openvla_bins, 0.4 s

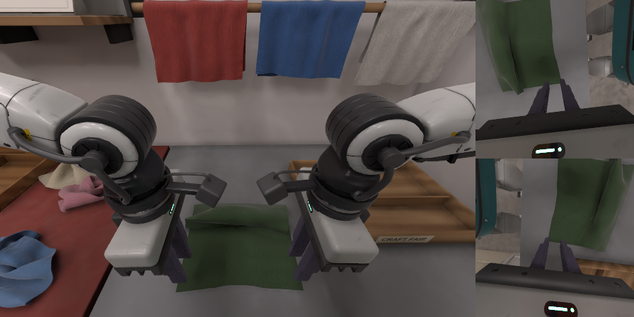R 108 183 332, -5 80 60, -1 -60 80, 29. L -99 185 330, 6 80 60, 0 60 -80, 29. Base. Camera 413, 0 -80 -60

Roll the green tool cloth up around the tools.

128 138 135 128 128 128 57 128 138 135 128 128 128 58 128 128 128
